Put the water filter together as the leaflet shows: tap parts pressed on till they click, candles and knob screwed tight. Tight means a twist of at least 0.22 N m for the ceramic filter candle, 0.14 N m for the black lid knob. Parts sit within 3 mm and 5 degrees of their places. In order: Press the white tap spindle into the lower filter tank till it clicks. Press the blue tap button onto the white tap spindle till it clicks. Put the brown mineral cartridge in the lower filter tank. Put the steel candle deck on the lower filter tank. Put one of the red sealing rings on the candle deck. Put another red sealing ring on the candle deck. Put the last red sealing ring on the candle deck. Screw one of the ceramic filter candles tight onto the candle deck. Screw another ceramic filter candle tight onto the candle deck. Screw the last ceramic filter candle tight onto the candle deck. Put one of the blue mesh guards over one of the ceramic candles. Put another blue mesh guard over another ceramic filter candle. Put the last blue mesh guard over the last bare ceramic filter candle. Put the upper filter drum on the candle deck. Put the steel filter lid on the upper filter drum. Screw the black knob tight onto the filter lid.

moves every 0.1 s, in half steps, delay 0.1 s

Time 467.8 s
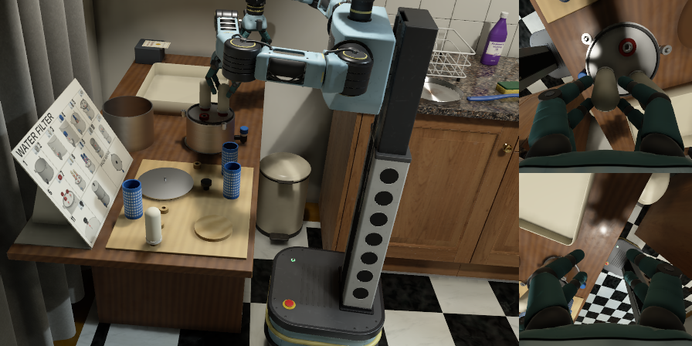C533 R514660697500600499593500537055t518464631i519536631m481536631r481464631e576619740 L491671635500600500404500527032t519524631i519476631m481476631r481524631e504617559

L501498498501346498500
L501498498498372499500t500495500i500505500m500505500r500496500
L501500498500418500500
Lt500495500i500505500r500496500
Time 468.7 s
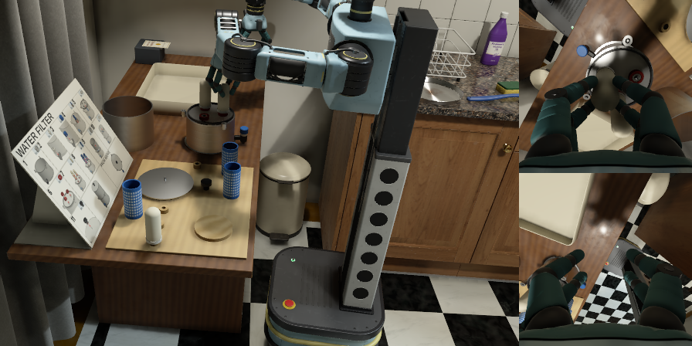C533 R514660697500600499593500537055t518464631i519536631m481536631r481464631e576619740 L491671635500600500419500441018t519517632i519482632m481482632r481518631e504616559

Lt500494498i500509497m500509497r500493498
Lt500489496i500515494m500516494r500488495
Lt500488496i500518493m500518493r500484494
hold
L503498497500508500500m500516494
L503498497500546500500
L501498498500592500500
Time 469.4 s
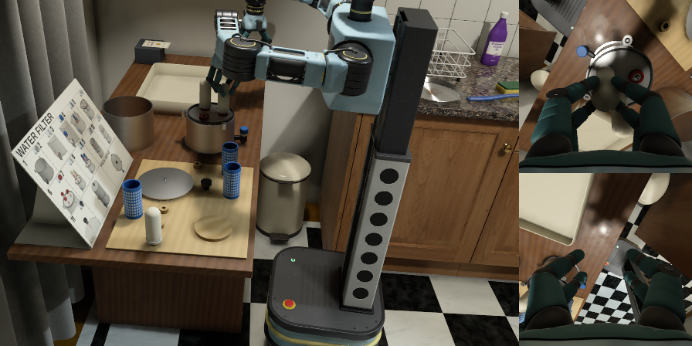C533 R514660697500600499593500537055t518464631i519536631m481536631r481464631e576619740 L491671635500600500418500443014t519515631i519485631m481484631r481516630e504616559

L501498498500626500500t500492497i500513495m500513495r500488496
L503498497502642501500t500491497i500515494m500515495r500487495
L503498497502646501500t499490496i500516493m500515494r500486494
L503498497502648501500
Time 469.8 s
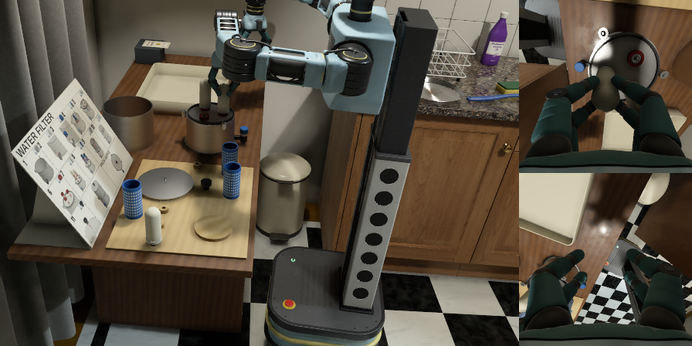C533 R514660697500600499593500537055t518464631i519536631m481536631r481464631e576619740 L491671635500600500400500508014t519515631i519485631m481484631r481516631e504617559

L503498497500648500500
L503498497499648502500
L503498497500648503500
L503498497502648501500
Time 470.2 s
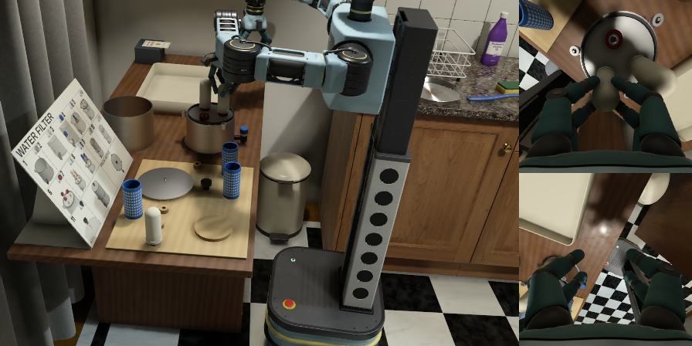C533 R514660697500600499593500537055t518464631i519536631m481536631r481464631e576619740 L491672635500600500440500580014t519515631i519485631m481484631r481516630e504617559

L503498497502648501500
L503498497500648500500
L503498497502650501500
L503498497502650501500
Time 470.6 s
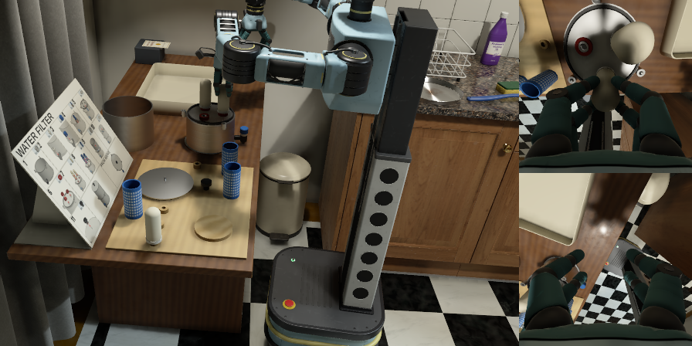C533 R514660697500600499593500537055t518464631i519536631m481536631r481464631e576619740 L491672635500600500520500598014t519515631i519485631m481485631r481516630e504618559

L503498497502648501500
L503498497500648500500
L503498497500648500500
L503498497500648500500
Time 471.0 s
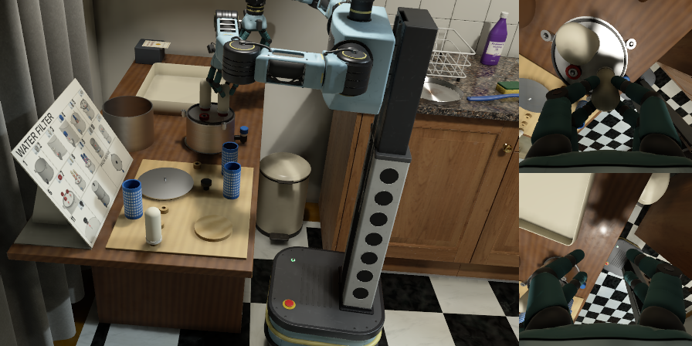C533 R514660697500600499593500537055t518464631i519536631m481536631r481464631e576619740 L491672635500600500587500550014t519515631i519485631m481485631r481516630e504618559

L503498497502648501500
L503498497502648501500
L503498497502648501500
L501498496500640500500t500493498i500512496m500511496r500489496
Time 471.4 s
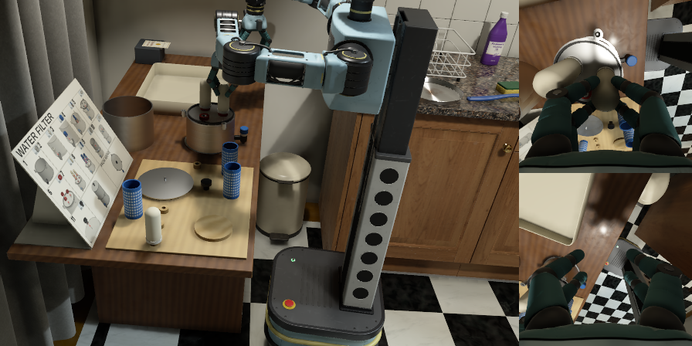C533 R514660697500600499593500537055t518464631i519536631m481536631r481464631e576619740 L491672635500600500595500468014t519515631i519485631m481485631r481516630e504619559

L501498496500602500500t500497499i500504499m500504499r500496499
Lt500501500i500499500m500499500r500501500
Lt500503500i500497500m500497500r500503500
Lt500505500i500496500m500495500r500505500
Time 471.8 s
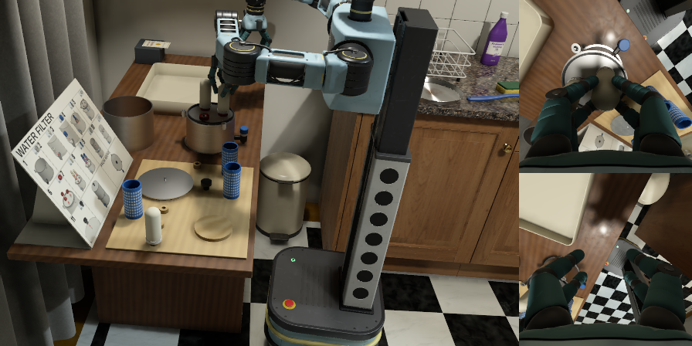C533 R514660697500600499593500537055t518464631i519536631m481536631r481464631e576619740 L491672635500600500565500424017t519516631i519483631m481483631r481518631e504619559

Lt499509500i500493500m500492500r500508500
L501498498t499508500i500492499r500505500
Lt499504500i500495499m500496500
L503498500500492500500i500498500m500499500
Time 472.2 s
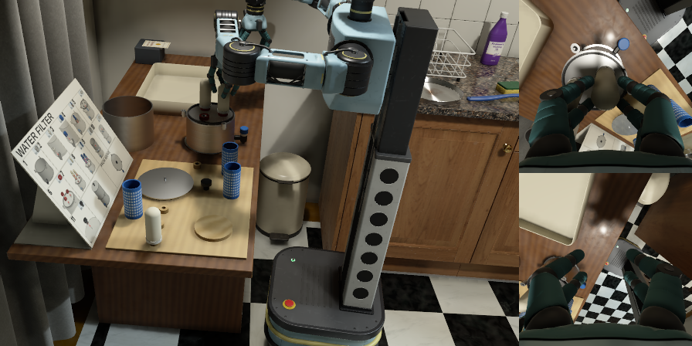C533 R514660697500600499593500537055t518464631i519536631m481536631r481464631e576619740 L491672634500600500564500423030t519524631i519477631m481477631r481524631e504619559

L503498497500452500500t500499500i500501500
L503498497500406500500
L503500497500370500500i500501500
L503500497500354500500
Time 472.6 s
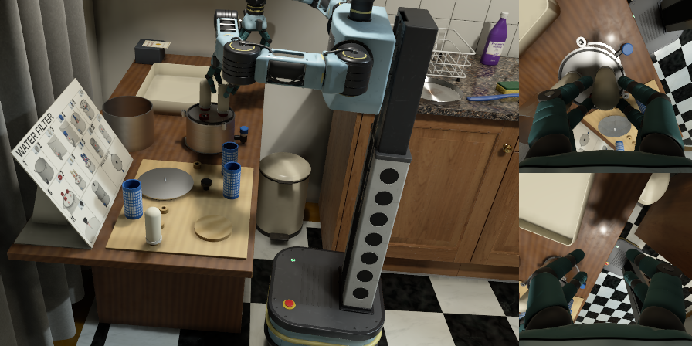C533 R514660697500600499593500537055t518464631i519536631m481536631r481464631e576619740 L491672635500600500585500447032t518524631i519476631m481476631r481524631e504619559

L501500498500348500500
L501498498500346500500
L501498498500346500500e500492503
L503498497500346500500
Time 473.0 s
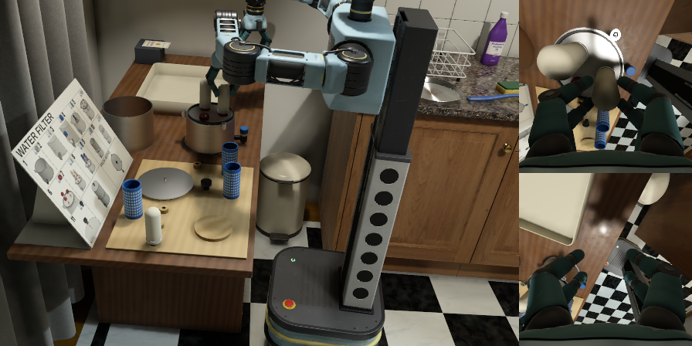C533 R514660697500600499593500537055t518464631i519536631m481536631r481464631e576619740 L491672635500600500595500530032t518524631i519476631m481476631r481524631e504619559

L503498497500346500500
L503498497500346500500
L503498497500346500500
L501500498500346500500
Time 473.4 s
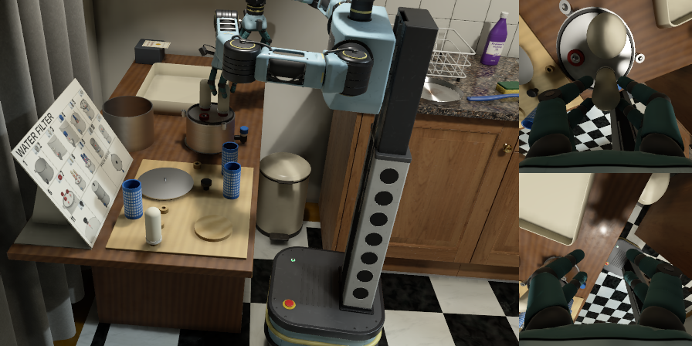C533 R514660697500600499593500537055t518464631i519536631m481536631r481464631e576619740 L491672634500600500538500593032t518524631i519476631m481476631r481524631e504618559

L501500498500348500500
L501500498500348500500
L503498497500346500500
L503498497500346500500
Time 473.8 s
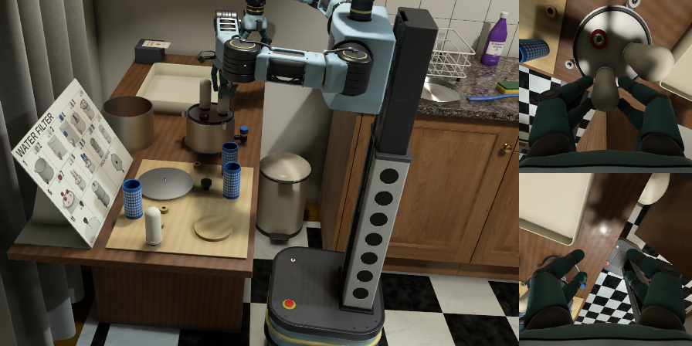C533 R514660697500600499593500537055t518464631i519536631m481536631r481464631e576619740 L491672635500600500453500588032t518524631i519476631m481476631r481524631e504617559

L503498497500346500500
L503500497500346500500
L503500497501346498500
L501500498501346498500
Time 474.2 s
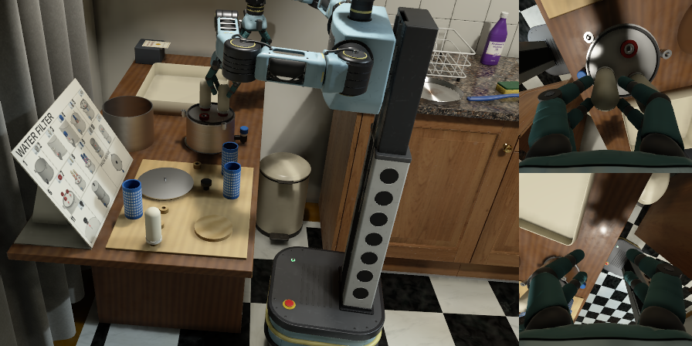C533 R514660697500600499593500537055t518464631i519536631m481536631r481464631e576619740 L491672634500600500402499520032t518524631i519476631m481476631r481524631e504617559

L501498498500348497500
L501498498498356499500t500495500i500505500m500505500r500496500
L503498497498396499500
L503500497500442500500t500495500m500505500r500496500
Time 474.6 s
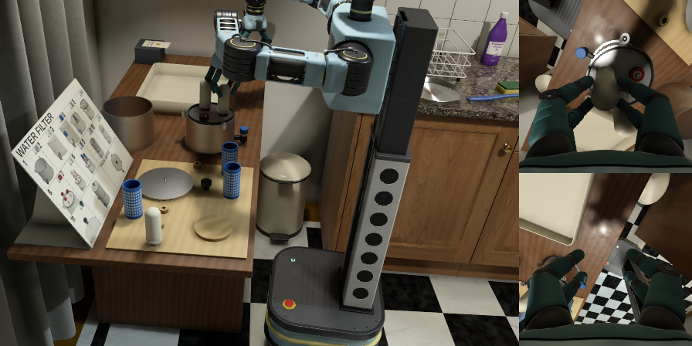C533 R514660697500600499593500537055t518464631i519536631m481536631r481464631e576619740 L491672635500600500420500440028t518522631i519478631m481478631r481523631e504617559

Lt500495500i500505500m500505500r500496500
Lt500495500i500505500m500505500r500496500
Lt500495500m500505500r500496500
Lt500501500i500499500m500500499r500496501
Lt500498499i500503499m500504499r500498500
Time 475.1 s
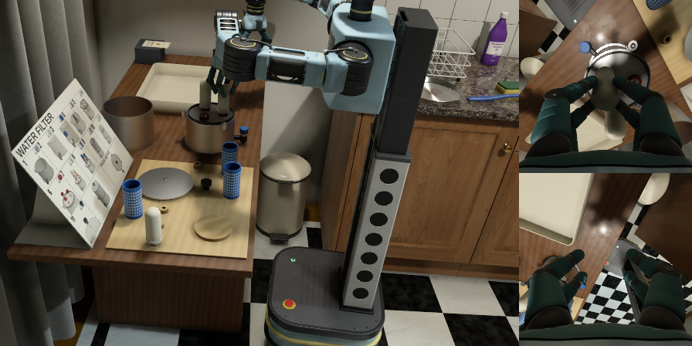C533 R514660697500600499593500537055t518464631i519536631m481536631r481464631e576619740 L491672634500600500431500428019t518517631i519482631m481482632r481518631e504617559

Lt500493497i500510496m500510496r500493497
Lt500489496i500516494m500516494r500487494
Lt500492497i500513496m500513495r500490496
Lm500512496
Li500511496
L501498498500524500500
L501498498500570500500
L501498498502612501500
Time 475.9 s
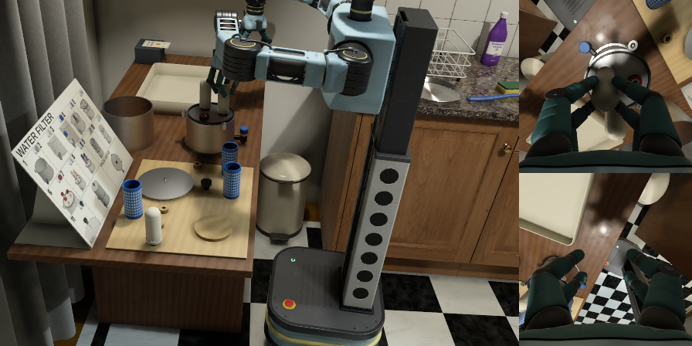C533 R514660697500600499593500537055t518464631i519536631m481536631r481464631e576619740 L491672634500600500430500428015t519515631i519484631m481483631r481516630e504617559

L503498497502636501500
L503498497502644501500t500491497i500514495m500514495r500489496
L503498497499646502500t500490497i500515494m500515494r500487495
L503498497500648503500t500490496i500516493m500516493r500486494
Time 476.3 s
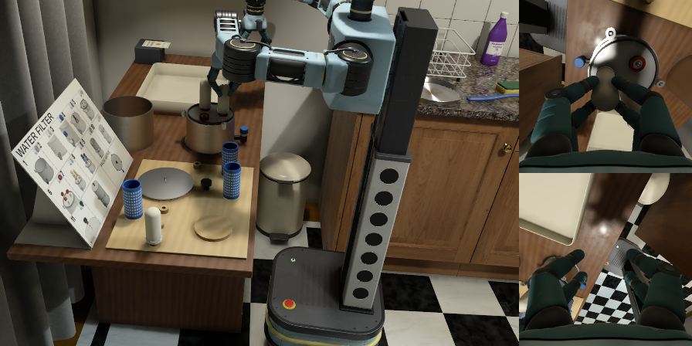C533 R514660697500600499593500537055t518464631i519536631m481536631r481464631e576619740 L491672635500600501400500491015t519515630i519484631m481484631r481516630e504617559

L503498497502648501500m500516494
L503498497502648501500i500516494
L503498497500648500500i500515494m500515494
L501498498502648501500
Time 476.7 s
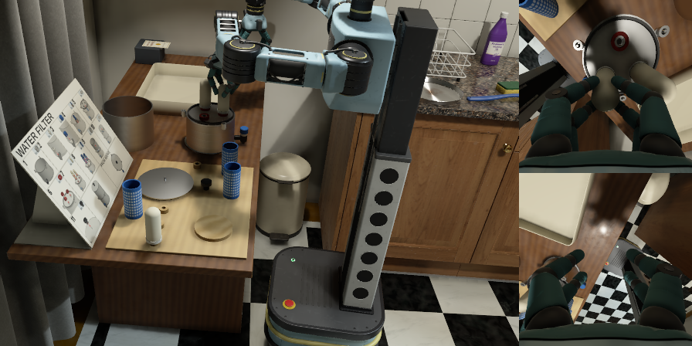C533 R514660697500600499593500537055t518464631i519536631m481536631r481464631e576619740 L491672635500600500427500568014t519515630i519485630m481485631r481516630e504618559

L501498498502648501500
L503498497502648501500
L503498497502648501500
L503498497502648501500
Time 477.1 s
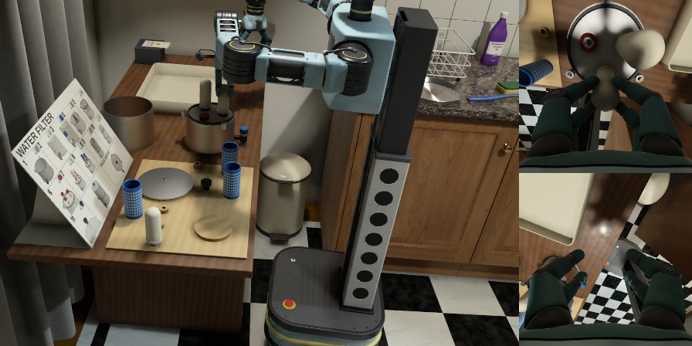C533 R514660697500600499593500537055t518464631i519536631m481536631r481464631e576619740 L491672635500600500502500600014t519515630i519485630m481485631r481516630e504618559

L503498497502648501500
L503498497502648501500
L501498498500648500500
L501498498500648500500
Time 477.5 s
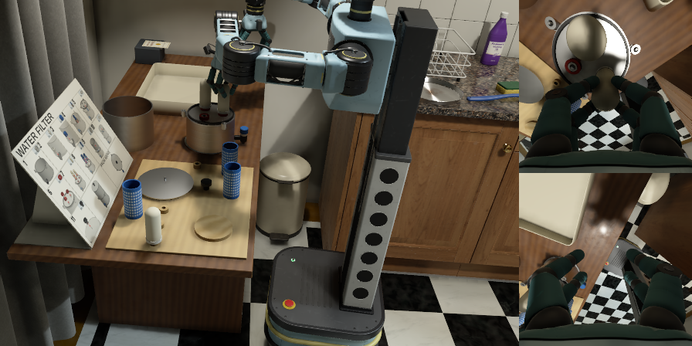C533 R514660697500600499593500537055t518464631i519536631m481536631r481464631e576619740 L491672635500600501576500565014t519515630i519484630m481485631r481516630e504618559

L503496497502650501500
L503498497502650501500
L503498497502648501500
L503496497500622500500
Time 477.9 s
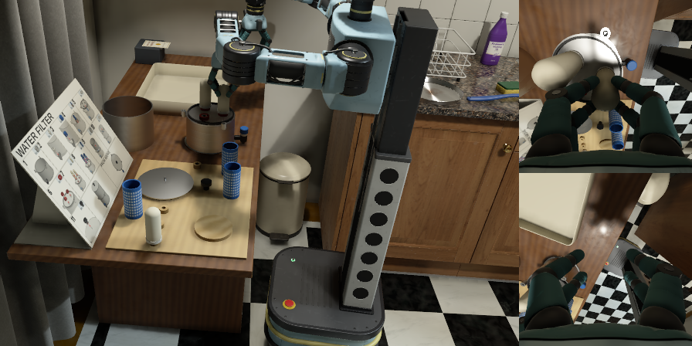C533 R514660697500600499593500537055t518464631i519536631m481536631r481464631e576619740 L491672635500600500599500485014t519515630i519484631m481485631r481516630e504619559

L503496497500578500500t499492498i501513495m501512496r501488495
Lt498494499i501512496m501509497r501489496
Lt498493498i501515494m501509496r501488495
Lt498492497i501517493m501510496r501486494
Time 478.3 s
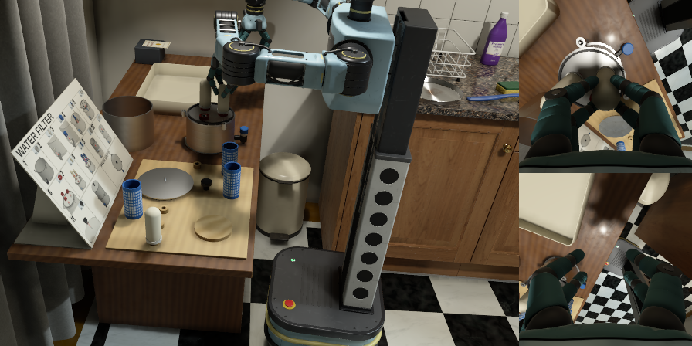C533 R514660697500600499593500537055t518464631i519536631m481536631r481464631e576619740 L491672635500600500578500437014t520513630i519483631m481487630r481516630e504619559

Li501518493m501512495r501485494
Lt499494498i501514495m501509497r501489496
Lt499498500i500505499m500503499r500496499
Lt500501500i500499500m500499500r500501500
Lt499504500i500497500m500497500r500504500
Lt499506500i500495500m500495500r500505500
Lt499511500i500492499m500490500r500510500
Lt498511500m500489500r500507500
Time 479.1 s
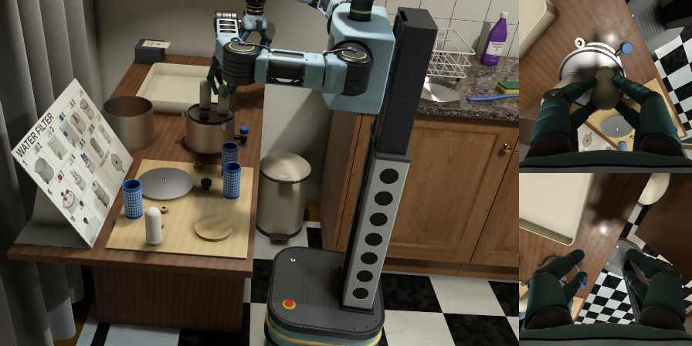C533 R514660697500600499593500537055t518464631i519536631m481536631r481464631e576619740 L491672634500600500577500436021t521517631i519480631m481484631r481518630e504619559

L501500498t498506500i500498500m500490500r500503501
L500496497t499501500m500497500
L500476497m500501500
L501454493500498500500
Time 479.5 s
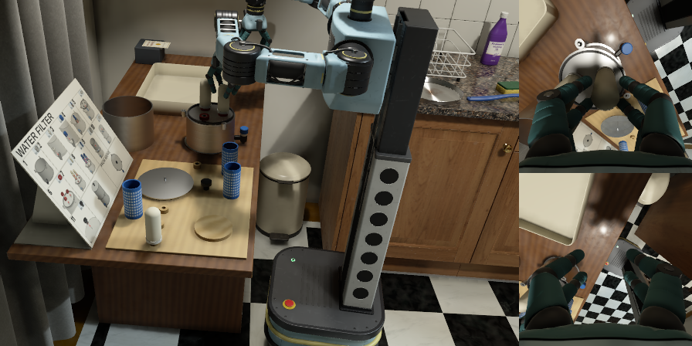C533 R514660697500600499593500537055t518464631i519536631m481536631r481464631e576619740 L491672635500600500577500436035t519526631i519475631m481474631r481524631e504619559

L496438473500486500500t500499500
L490438447500472500500t500503500i500496500m500497500r500504500
L480458412500452500500
L472482385500436500500
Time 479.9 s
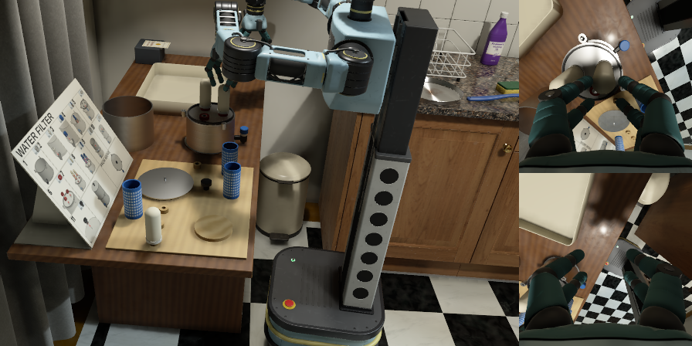C533 R514660697500600499593500537055t518464631i519536631m481536631r481464631e576619740 L491665633500600500579500439033t519525631i519476631m481476631r481524631e504615556

L467504362500422500500
L465516350498416499500
L464522344498412499500e539508376
L464524341498410499500e548510381
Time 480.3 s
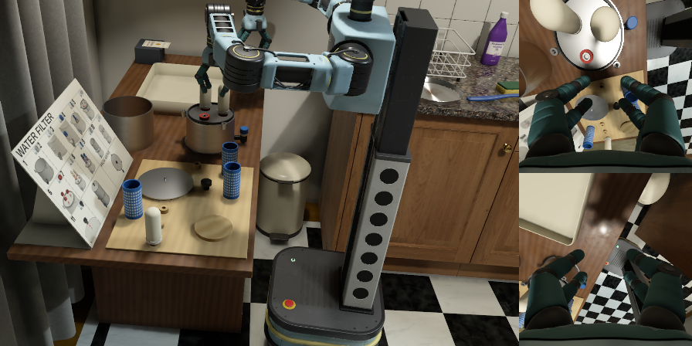C533 R514660697500600499593500537055t518464631i519536631m481536631r481464631e576619740 L485662611499600501597501477040t519528631i519472631m481472631r481528631e507615537

L464526341498410499500e556510388
L464526341498410499500e560514399
L463528343498412499500e561508413
L464528344498412499500e560512423
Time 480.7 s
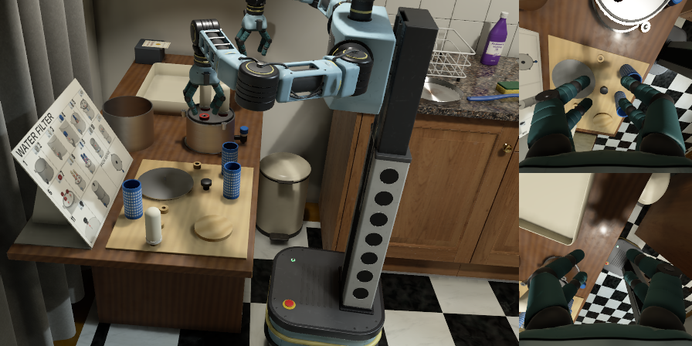C533 R514660697500600499593500537055t518464631i519536631m481536631r481464631e576618740 L479666589500600501598500521040t519528631i519472631m481472631r481528631e515617518

L464528344498412499500e563508432
L464528344498410499500
L464526344498410499500
L463526346497410500500
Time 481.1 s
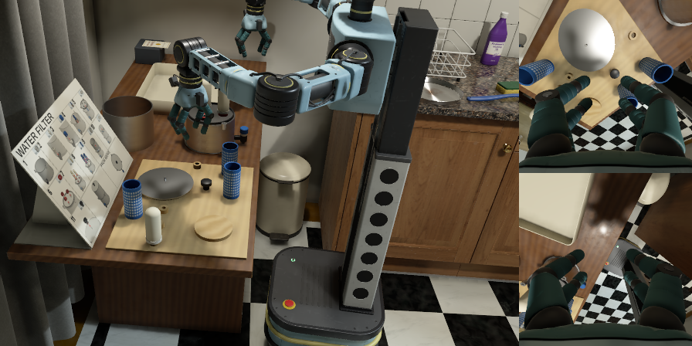C533 R514660697500600499593500537055t518464631i519536631m481536631r481464631e576619740 L471671560500600501571499570040t519528631i519472631m481472631r481528631e525618505

L463526346497412500500
L463528346497412500500
L464528344497412500500
L465526347499412502500
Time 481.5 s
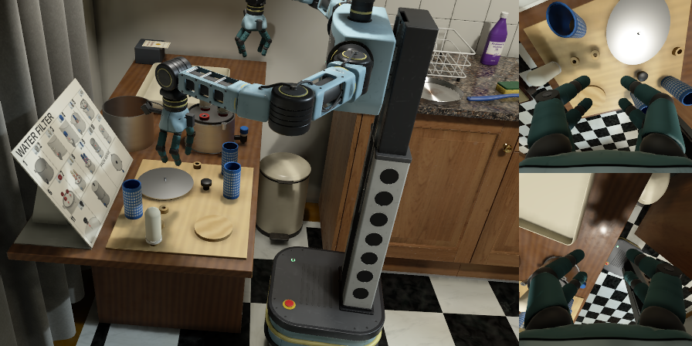C533 R514660697500600499593500537055t518464631i519536631m481536631r481464631e576619740 L464675535501600501528499596040t519528631i519472631m481472631r481528631e532620499

L465524355499418502500
L469522369499426502500
L476518396497440500500
L484512423497456500500
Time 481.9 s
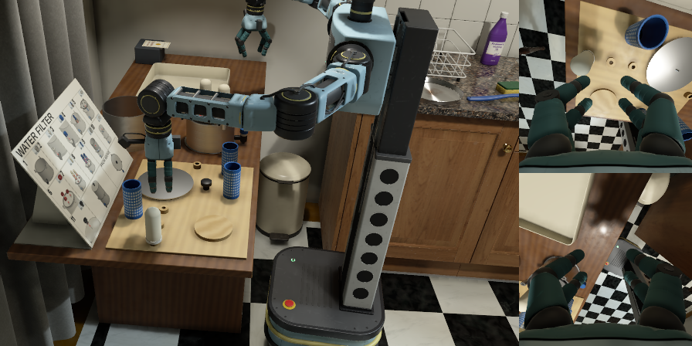C533 R514660697500600500593500537055t518464631i519536631m481536631r481464631e576619740 L458680511501600502480498598040t519528631i519472631m481472631r481528631e534622499

L491506455496474502500
hold
hold
hold
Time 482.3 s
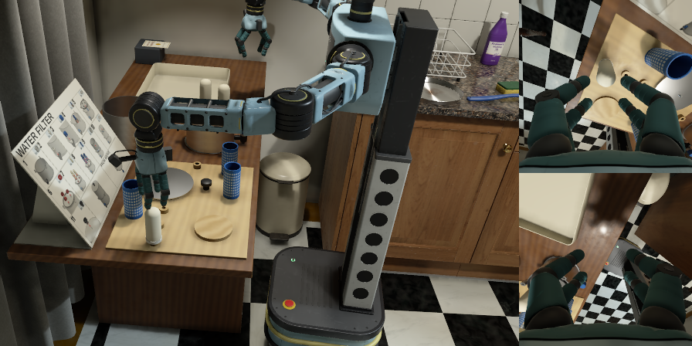C533 R514660697500600500593500537055t518464631i519536631m481536631r481464631e576619740 L456682501500600501461499592040t519528631i519472631m481472631r481528631e532622500

L502500501500500500500
hold
hold
L502498501
hold
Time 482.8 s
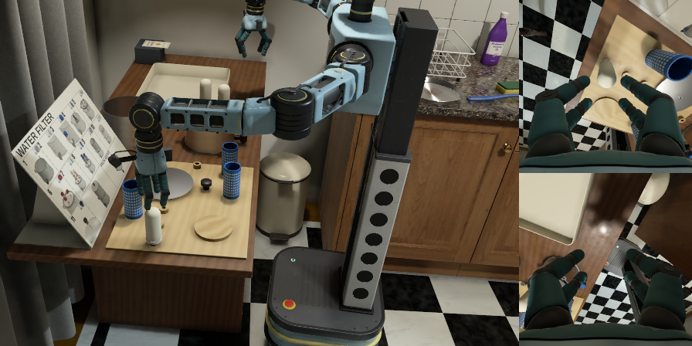C533 R514660697500600500593500537055t518464631i519536631m481536631r481464631e576619740 L455682501500600501461500592040t519528631i519472631m481472631r481528631e532622500

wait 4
L502520501t500498500i500504499m500503500r500496499
L500542503t500495499i500509498m500509498r500490498
L500564503t500498500i500504499m500503500r500496499
L500570503i500499500m500499500r500501500
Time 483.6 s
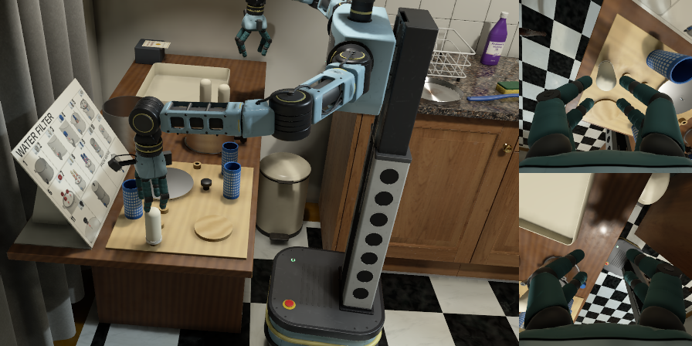C533 R514660697500600500593500537055t518464631i519536631m481536631r481464631e576619740 L455686501500600501461500592032t519525630i519476630m481477630r481523630e532623500

L502564501t500502501i500497501r500504501
L502550501e494508508
L503530500
hold
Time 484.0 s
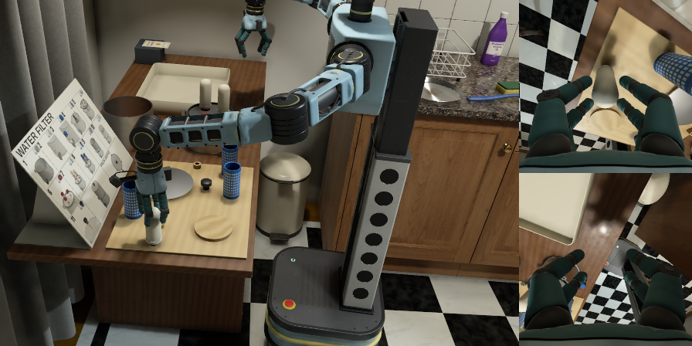C533 R514660697500600500593500537055t518464631i519536631m481536631r481464631e576619740 L455696501501600501461500592036t519526631i519474631m481474631r481525631e530626501

hold
Lt500495500i500505500m500504501r500495500
hold
Lt500494500i500505500m500504500r500495500
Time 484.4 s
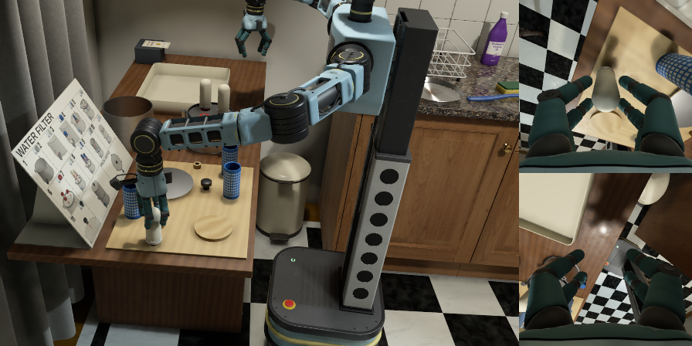C533 R514660697500600500593500537055t518464631i519536631m481536631r481464631e576619740 L455697501500600501461500592032t519524631i519476631m481475631r481524631e530626502

Lt500494500i500505500m500505500r500495500
Lt500495500i500505500m500506500r500495500
Lt500494500i500505500r500495500
Lt500494500i500505500m500505500r500495500
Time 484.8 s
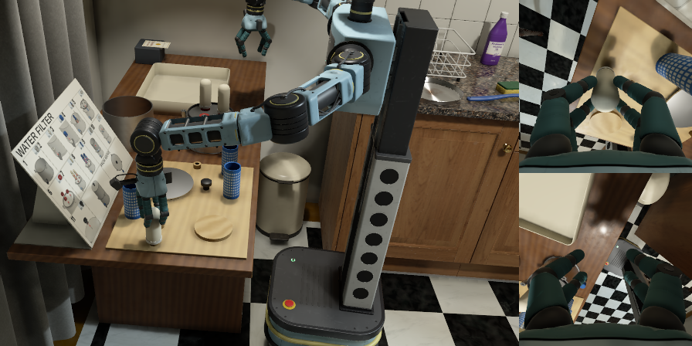C533 R514660697500600500593500537055t518464631i519536631m481536631r481464631e576619740 L455697501500600501461500592020t519518631i519482631m481481631r481519631e530626502

Lt500498499i500503499m500504499r500496499
Lt500495497i500509496m500510496r500490496
Lt500493497i500512495m500513495r500488495
hold
L503498503
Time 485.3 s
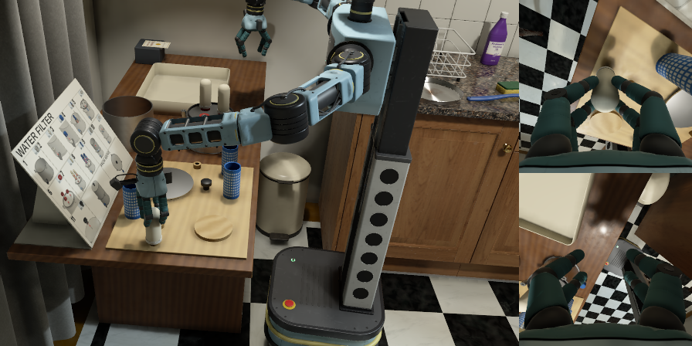C533 R514660697500600500593500537055t518464631i519536631m481536631r481464631e576619740 L455697501500600501461500592015t519515631i519484630m481483631r481517631e530626502

Lt499494498r500488496
Li500511496
hold
hold
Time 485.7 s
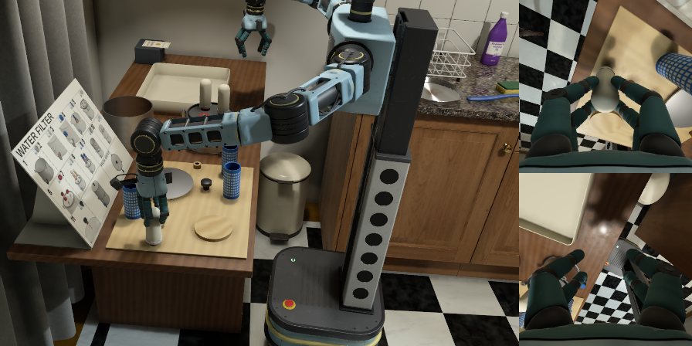C533 R514660697500600500593500537055t518464631i519536631m481536631r481464631e576619740 L455697501500600500461500592015t519514631i519484630m481483631r481516631e530626501

hold
hold
L502496504
hold
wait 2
